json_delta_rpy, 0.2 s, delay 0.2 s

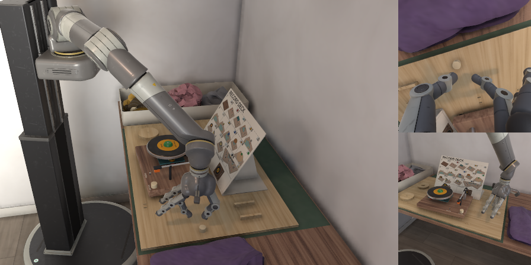R 576 -403 76, -1 3 -100, -100 6 1, 31, tips 0 -28 176, 30 124 157, 0 26 178, -30 125 157. Base. Camera 602 -1379 959, -3 87 -50, 100 5 3

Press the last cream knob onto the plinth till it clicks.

{"arm": {"position": {"x": 2.7, "y": -2.2, "z": -1.7}, "rotation": {"roll": -0.4, "pitch": 0.0, "yaw": 0.0}}}
